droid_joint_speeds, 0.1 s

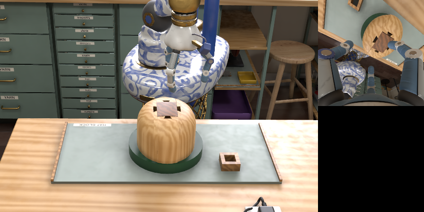R joints -73 48 -84 77 49 95 62, 487 246 224, -1 3 -100, 42 -91 -3, 90, tips 0 -54 146, 45 26 146, -45 27 146. Torso joints 521. Camera 1491 591 794, -79 -32 -53, -39 92 3

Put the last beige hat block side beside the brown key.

[-0.22, -0.17, -0.18, 0.05, -0.22, 0.09, 0.04, 0.35, 0.000, 0.000, 0.000, 0.000, 0.000, 0.000, 0.000, 0.000, 0.000, 0.000]
